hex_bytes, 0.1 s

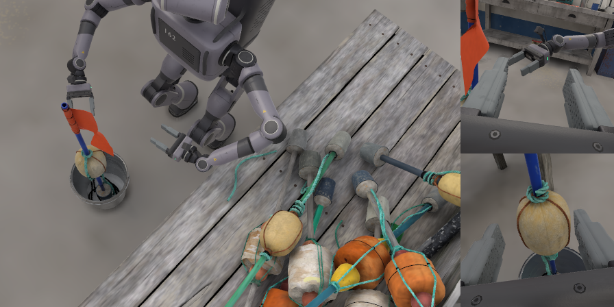R -429 1767 911, 16 35 -92, -98 0 -18, 75. L -94 1601 755, -85 -3 52, 52 0 85, 60. Camera 2450, 10 91 39, 99 -11 0

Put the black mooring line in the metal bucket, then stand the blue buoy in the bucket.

7728087588008008003368008008008008008005D0
